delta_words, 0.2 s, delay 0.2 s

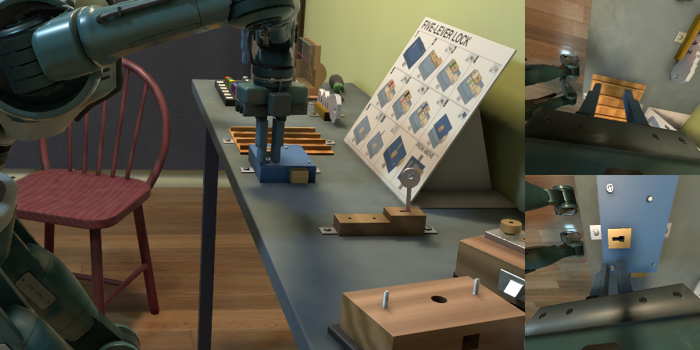R 32 394 1417, 0 100 0, 93 0 36, 14. L 6 290 1779, 0 100 1, 99 0 16, 41. Base. Camera 438, 2 29 96, 100 -5 0

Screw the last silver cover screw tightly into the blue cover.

R left 1 ccw 54 L right 0 B500500500
